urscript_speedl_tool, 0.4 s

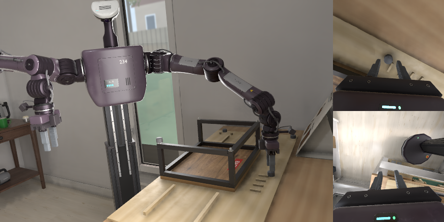R -444 290 958, 0 100 0, 22 0 98, 34. L 393 510 1108, 0 100 0, -15 0 -99, 45. Base. Camera 564, -2 21 98, 100 9 0

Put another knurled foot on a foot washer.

speedl(in_tool([0.000, 0.000, 0.000, 0.00, 0.00, 0.00]), a=5) # right
rq_move(177) # right
speedl(in_tool([0.002, 0.001, 0.051, 0.00, 0.00, 0.00]), a=5) # left
rq_move(150) # left
set_base([0.000, 0.000, 0.000])
